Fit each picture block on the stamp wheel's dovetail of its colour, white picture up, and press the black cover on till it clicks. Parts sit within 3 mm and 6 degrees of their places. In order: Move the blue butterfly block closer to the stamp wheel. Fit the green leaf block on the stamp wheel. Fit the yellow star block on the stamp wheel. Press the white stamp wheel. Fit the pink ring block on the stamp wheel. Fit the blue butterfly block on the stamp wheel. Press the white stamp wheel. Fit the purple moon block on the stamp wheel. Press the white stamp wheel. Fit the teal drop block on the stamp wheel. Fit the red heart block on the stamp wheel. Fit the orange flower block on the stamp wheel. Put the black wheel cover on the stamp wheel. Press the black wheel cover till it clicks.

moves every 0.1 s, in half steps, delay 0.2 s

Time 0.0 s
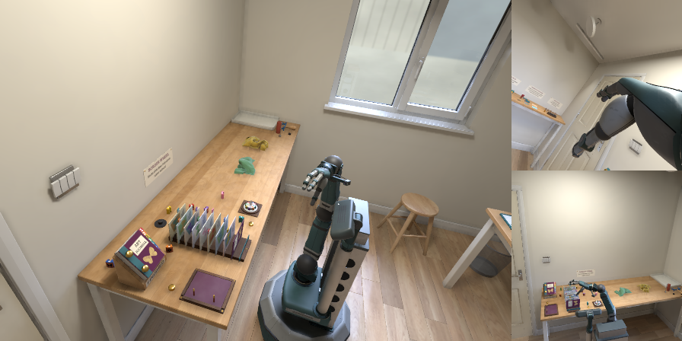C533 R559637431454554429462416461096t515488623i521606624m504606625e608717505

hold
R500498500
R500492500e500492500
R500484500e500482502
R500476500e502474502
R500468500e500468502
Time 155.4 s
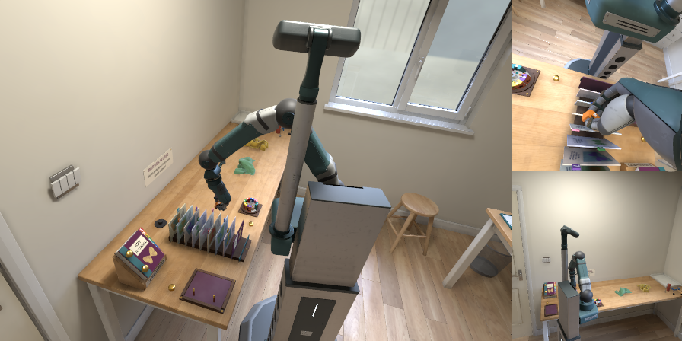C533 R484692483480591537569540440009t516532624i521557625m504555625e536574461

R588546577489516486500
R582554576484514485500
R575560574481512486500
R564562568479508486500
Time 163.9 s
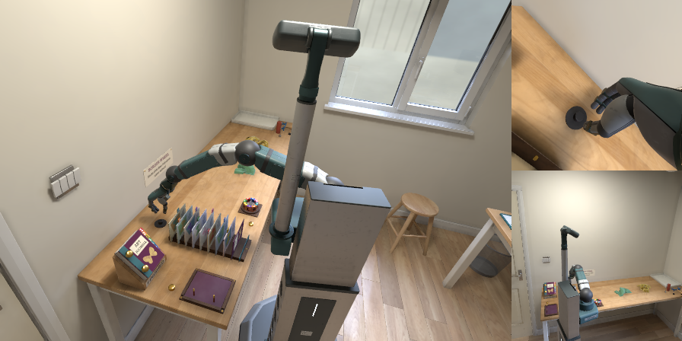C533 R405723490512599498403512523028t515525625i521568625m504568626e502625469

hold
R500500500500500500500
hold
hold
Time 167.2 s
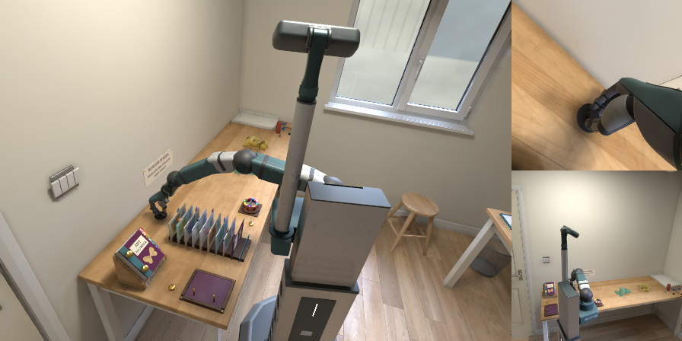C533 R407728505509599497406510533016t515531624i521562625m504561625e503629476

R596482584500518500500
R603482578500518498500t500508498
R607482571500518498500t500510497i500494498m501497499
R612484564500518498500
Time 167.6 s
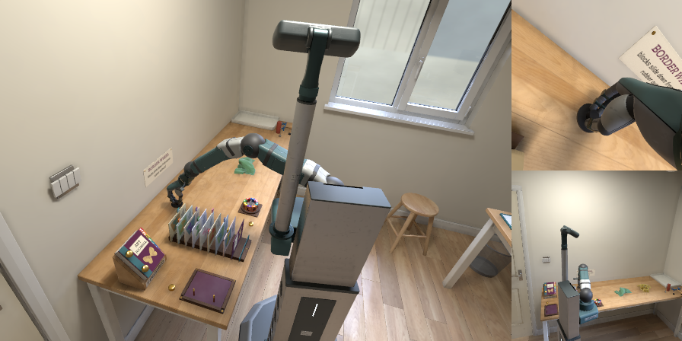C533 R427724523509600495411510545016t515531624i521562625m504562625e511614485

R618484554500518500500t501510497
R621484548500518500500
R623484539500518498500
R626486532500518498500
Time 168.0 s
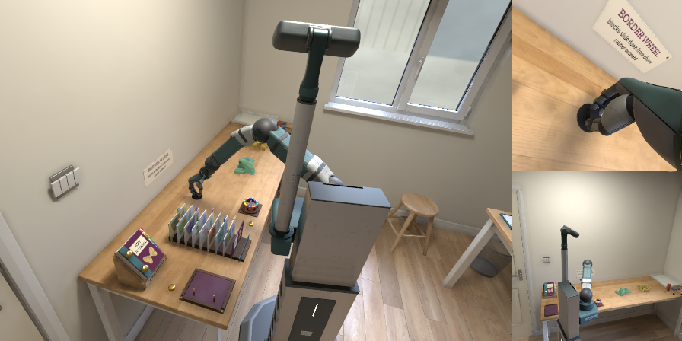C533 R451721535507600494419509557016t515532624i521562625m504562625e522601490

R627488522500518498500
R630488513500518498500
R628488503500516498500
R625490491500516498500
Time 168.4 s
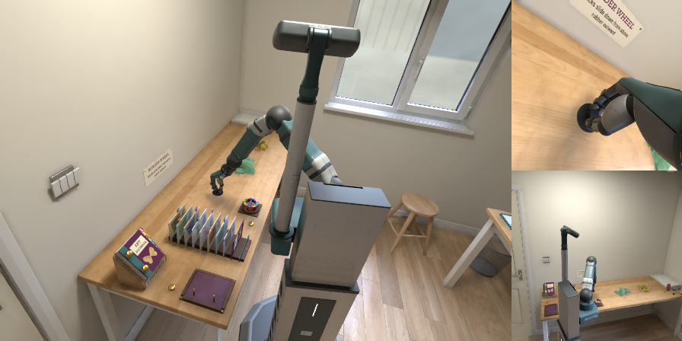C533 R475718539507600493426510567016t515532624i521562625m504562625e534590493

R613494482500514498500
R599496476500512498500
R580498474500510498500
R563500472500508500500
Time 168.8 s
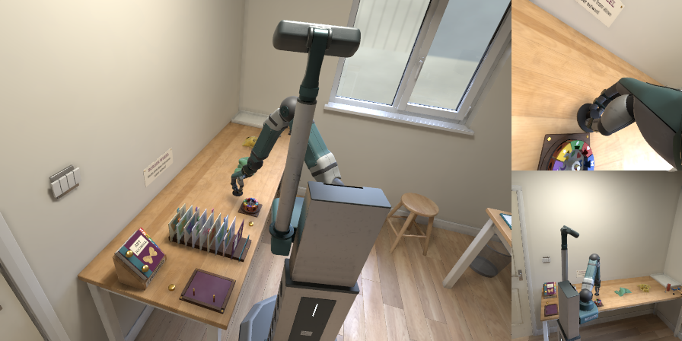C533 R503716535506600492435510575016t515532624i521562625m504562625e545581492

R547502473
R532504477
R516502488
R505500497498500498500
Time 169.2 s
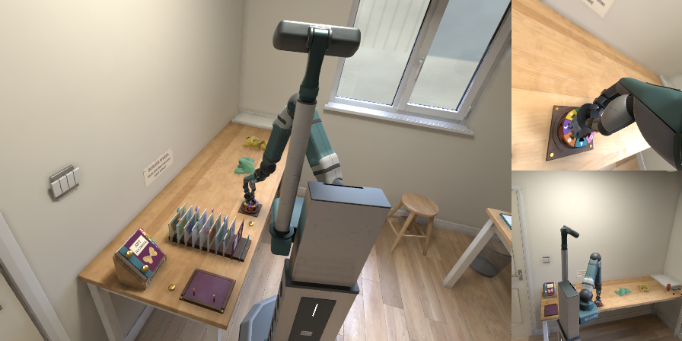C533 R513717529506600493438509578016t515532624i521562625m504562625e549578491

hold
hold
hold
R498504502
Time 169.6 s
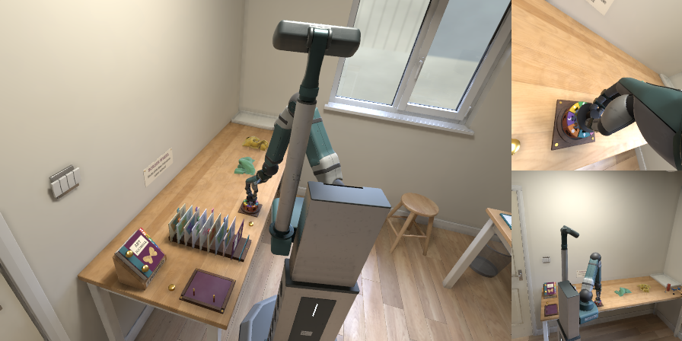C533 R514717529507599492438511578016t515532624i521562625m504562625e549578491

R498510502t502509498i499493498
R498512502
R500512502
R500510500t501506498i500495498m500497499
R500508500
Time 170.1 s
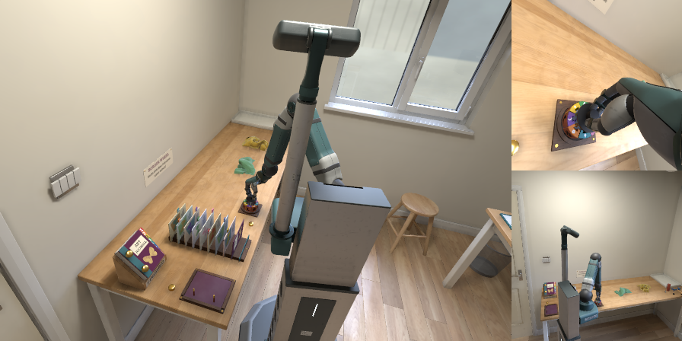C533 R514719529507599492438511578016t515531624i521562625m504562625e548580492

R500506500
R500506500i500496499m500498499
R500506500
R502506500
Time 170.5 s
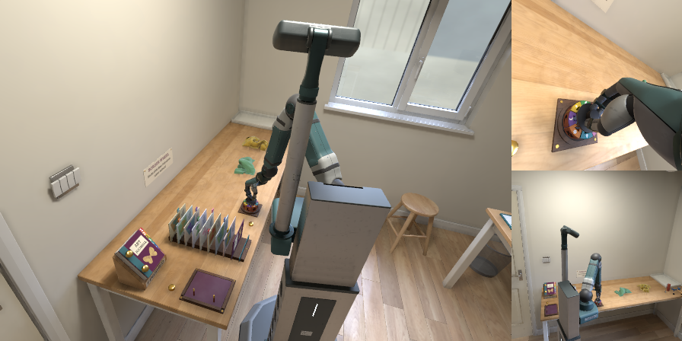C533 R514721529507599492438511578016t515531624i521562625m504561625e547581493

R502506500
R500508500
R500508500
R500508500
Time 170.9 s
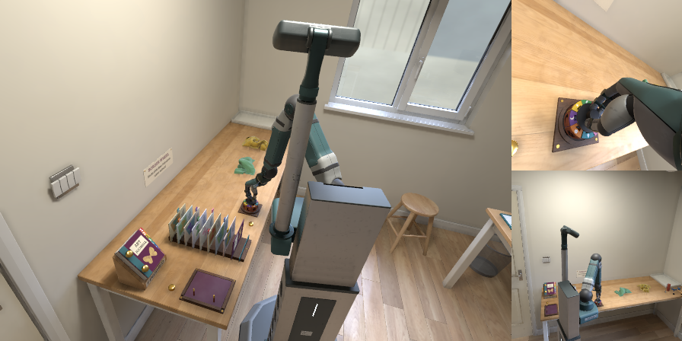C533 R514722529507599492438511578016t515531624i521563625m504562625e546582494

hold
hold
hold
Rt500504499i500497499
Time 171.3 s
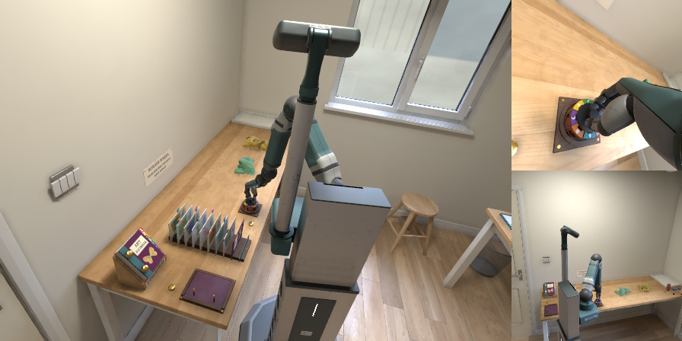C533 R514723529507599492438511578016t515531624i521563625m504562625e546583495

Rt500501500i500499500m500499500
Rt500498500i500502500m500502500
Rt500496500i500504500m500504500
hold
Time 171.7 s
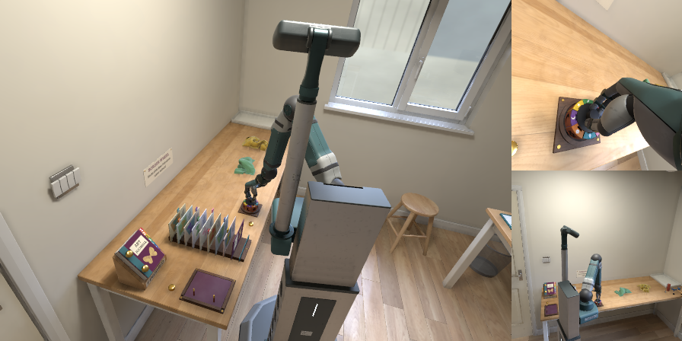C533 R514723529507599492438511578017t515530624i522563625m504562625e546583495

Ri500502500
Rm500503500
hold
R500500500502500502500i500501500
R500498500
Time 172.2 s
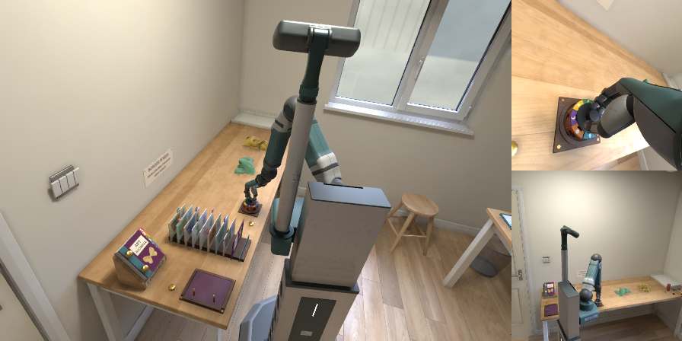C533 R514723529507599492438511578025t515527624i522566625m504567625e546583495

R502496500503500503500t500499500
R502496502505500505500
R500498502507500505500
R500500502508500507500
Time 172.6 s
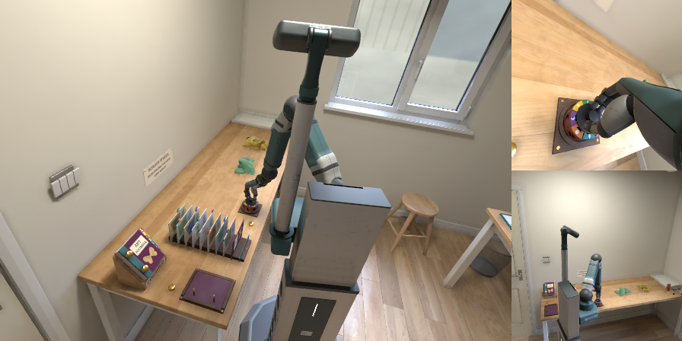C533 R514723529504600495438507578026t515526624i522567625m504568625e546583495

R500502500508500507500
hold
R500502500502500502500
hold
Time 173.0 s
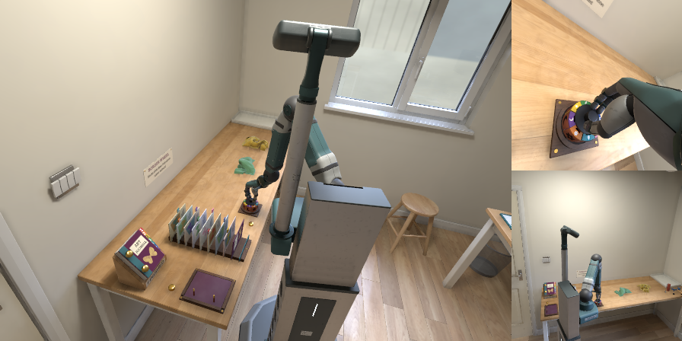C533 R513723530501600499438501578027t515526624i522567625m504568625e545584496

hold
Rt500502500i500498500m500496500
Rt500504500i500496500m500495500
Rm500495500
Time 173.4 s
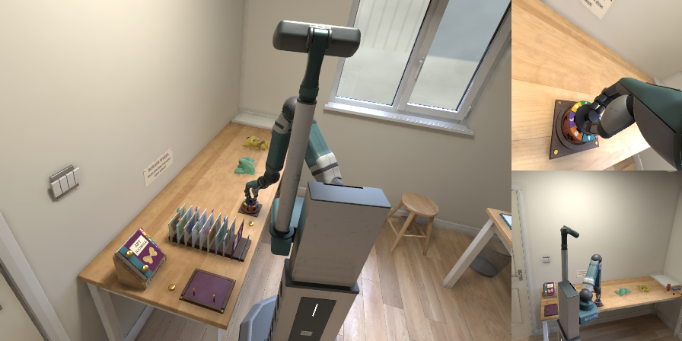C533 R513723530500600500438500578026t515526624i522567625m504567625e545584496

Rt500498500i500496500m500495500
Rt500498500i500496500m500495500
Ri500496500m500495500
Ri500496500m500495500
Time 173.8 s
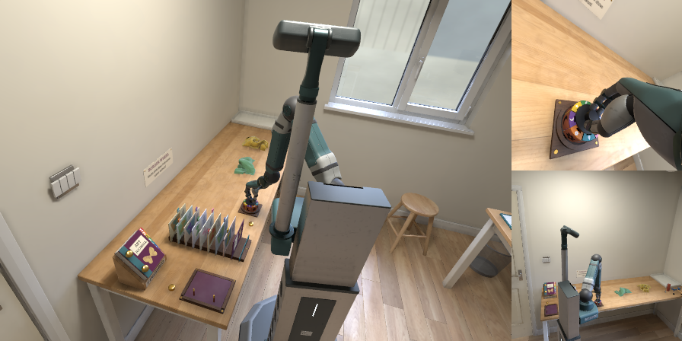C533 R513723530500600500438500578020t515526624i522562625m504560625e545584496

Ri499496500m500495500
Rt500504499i499499499m500499499
Rt501509499i499498499m500499499
Rt501512497i500496498m500499498
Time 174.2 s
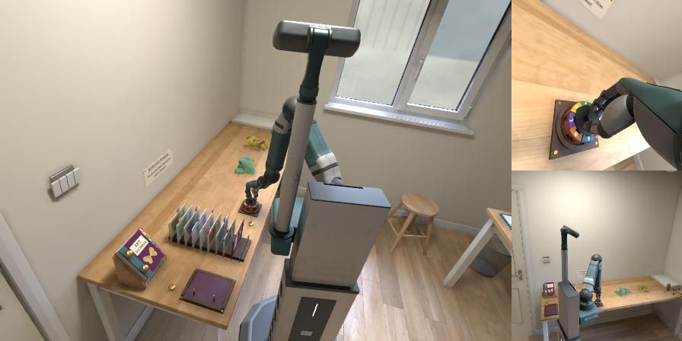C533 R513723530500600500438500578018t515526624i521560625m504557626e545584496

Ri500494498m500497498
Rt500509498m501496498
Rt500506499i500495499m501496499
hold
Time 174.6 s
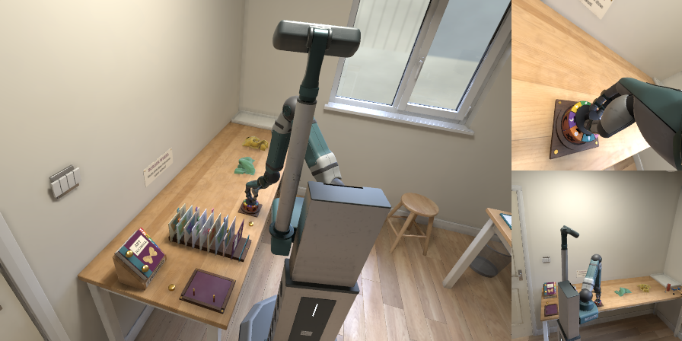C533 R513723530500600500438500578016t515528624i521560625m504558625e545584496

Rt500507499
R500504500m500497499
R500508500
R502510500t500509498
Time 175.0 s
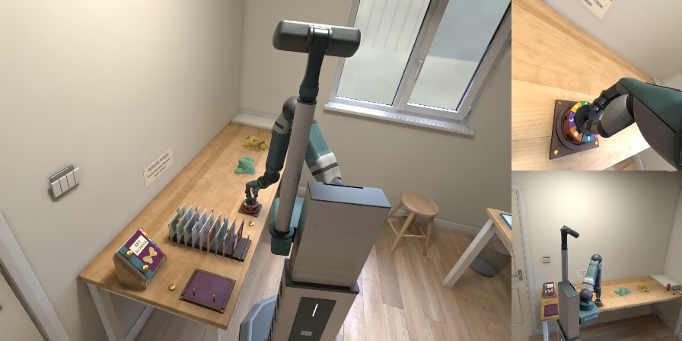C533 R513723530500600500438500578016t515527624i522559625m504557625e545584496

R502512500t500510498i499495499
R500514500t500511498i499494498m500497499
R500518500
R502520500500500500500t501511498
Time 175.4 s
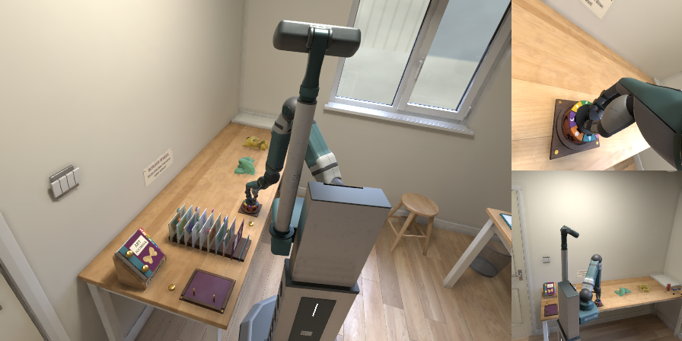C533 R513724530500600500438500578015t515527624i521559625m504557625e544585497

R502522500m500497499
R502524500
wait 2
R502512500
R502500500t501508498i500496499m500498499
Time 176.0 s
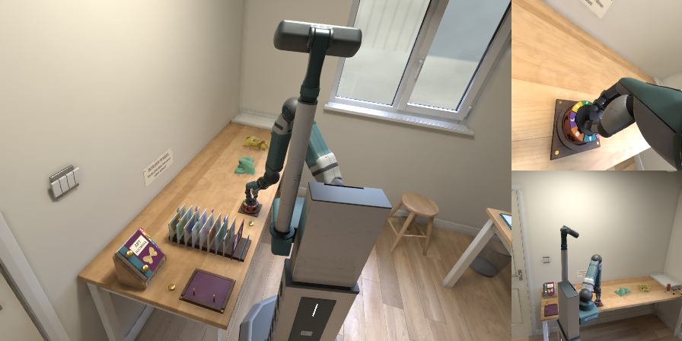C533 R513724530500600500438500578015t514527624i521558625m504556625e544585497

R502498500t500503500i500498500m500499500
Rt500499500i500501500m500501500
Rt500496500i500503500m500503500
Rt500495499i500505499m500505499
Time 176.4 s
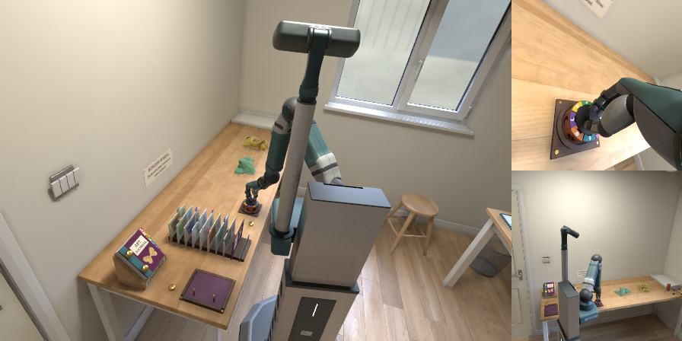C533 R513724530500600500438500578017t514527625i521560626m504557626e545585496

Rt500493500i500511500m500514500
Rt500498500i500509500m500511500
Rt501501500i500505500
Rt501498500i500506500m500506500
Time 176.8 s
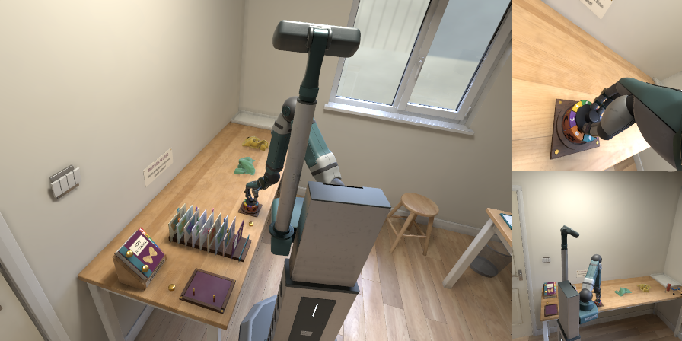C533 R514724530500600500438500578033t514521624i521569625m504569625e545585496

R500496500
R500492500
Rt500498500
hold
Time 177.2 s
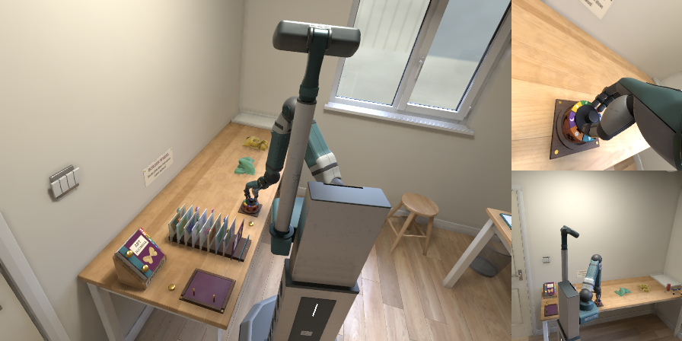C533 R513723530500600500438500578040t515519624i521575625m504574625e545584496

hold
hold
R500484500
R500464500
R500442500
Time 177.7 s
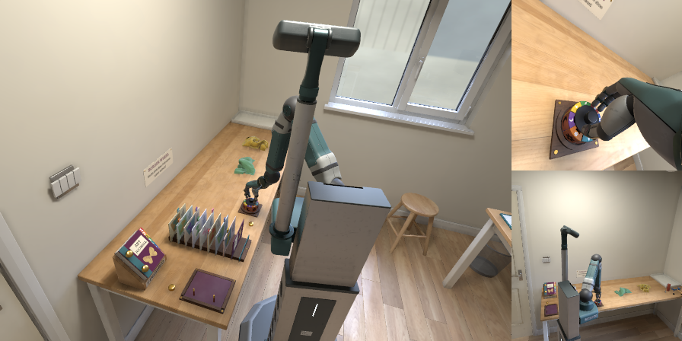C533 R513722530500600500438500578042t515518624i521575625m504575625e546583495

R500428502
R500424502
R498428502
R498442500
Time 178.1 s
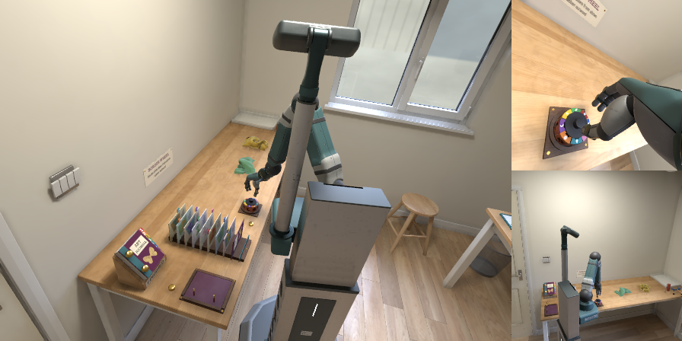C533 R513707530500600500438500578042t515518624i521575625m504575625e554573485

R500460500
R500480500
R500494502
hold
